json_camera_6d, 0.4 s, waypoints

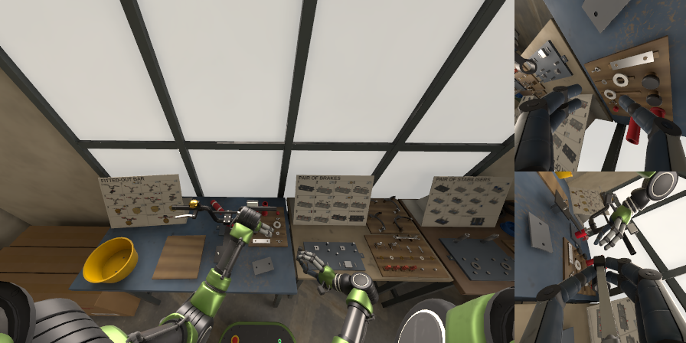R 190 375 742, -78 -43 45, 18 -85 -49, 10, tips 0 -14 144, 12 14 146, -12 13 146. L 35 286 832, 54 51 67, -76 -6 65, 53, tips 0 36 145, 12 -34 147, -12 -35 147. Base. Camera 1703, 0 -72 -69
{"right": {"position": [0.190, 0.375, 0.742], "rotation": [-0.600, 0.302, -0.740, 0.182, -0.850, -0.495], "gripper": 0.010, "thumb": [0.000, -0.014, 0.144], "index": [0.012, 0.014, 0.146], "middle": [-0.012, 0.013, 0.146]}, "left": {"position": [0.035, 0.286, 0.832], "rotation": [-0.378, 0.856, -0.353, -0.755, -0.064, 0.653], "gripper": 0.053, "thumb": [0.000, 0.036, 0.145], "index": [0.012, -0.034, 0.147], "middle": [-0.012, -0.035, 0.147]}, "base": [0.000, 0.000, 0.000]}

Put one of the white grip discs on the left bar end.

{"right": {"position": [0.190, 0.375, 0.742], "rotation": [-0.600, 0.303, -0.741, 0.183, -0.849, -0.495], "gripper": 0.000, "thumb": [0.000, 0.008, 0.134], "index": [0.012, -0.006, 0.136], "middle": [-0.012, -0.008, 0.136]}, "left": {"position": [0.052, 0.330, 0.899], "rotation": [-0.640, 0.635, -0.432, -0.761, -0.447, 0.470], "gripper": 0.053, "thumb": [0.000, 0.036, 0.145], "index": [0.012, -0.035, 0.147], "middle": [-0.012, -0.034, 0.147]}, "base": [0.000, 0.000, 0.000]}
